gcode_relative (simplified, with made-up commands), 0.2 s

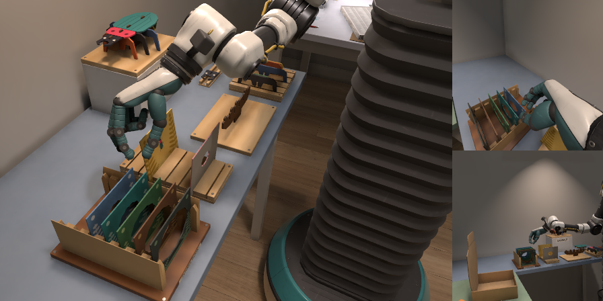R 517 -410 139, 48 21 -85, 57 -82 11, 11, tips 15 34 124, 24 60 125, 6 60 125, -10 41 64, -22 40 58. Base. Camera 866 -88 540, -68 -32 -65, -46 89 4

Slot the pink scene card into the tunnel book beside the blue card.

G91 G1 X-9.5 Y6.6 Z1.9 A-2.3 B3.9 C15.4 S11.1
